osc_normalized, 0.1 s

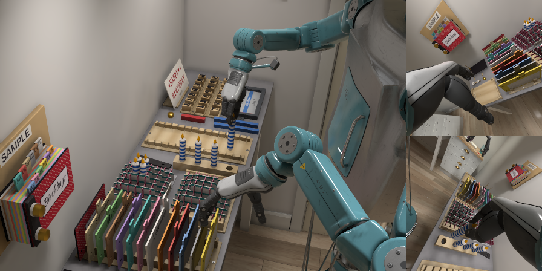R 367 -229 211, 0 0 -100, 50 87 0, 6, tips 15 31 124, 16 60 125, 7 44 66. L 390 230 266, 0 0 -100, -100 0 0, 96, tips 15 12 123, 21 -106 124, 4 -106 125. Base. Camera 480 1007 1016, -2 -82 -57, -100 0 3

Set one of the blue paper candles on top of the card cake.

[0.045, 0.105, 0.043, 0.000, 0.000, 0.000, 1.00, 0.000, 0.000, 0.000, 0.000, 0.000, 0.000, 0.000, 0.000, 0.000, 0.000, 0.000, 0.000, 0.000, 0.000, 0.000, -1.00, 0.000, 0.000, 0.000, 0.000, 0.000, 0.000, 0.000, 0.000, 0.000, 0.000, 0.000, 0.000]
